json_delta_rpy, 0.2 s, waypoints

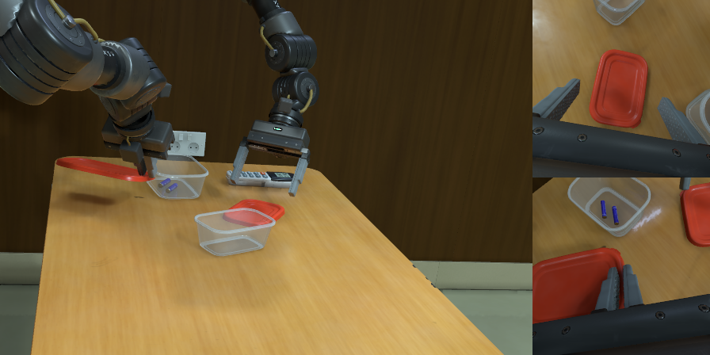R 319 147 86, -5 63 -77, 100 5 -2, 8. L 503 287 58, -6 -61 -79, -99 11 0, 110. Camera 825 -1073 474, -22 94 -28, 96 26 11

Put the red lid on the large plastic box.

{"right": {"position": {"x": -11.5, "y": -0.3, "z": 6.0}, "rotation": {"roll": -1.0, "pitch": -2.0, "yaw": -16.5}, "grip": 0.06}, "left": {"position": {"x": 0.0, "y": 0.3, "z": -0.3}}}
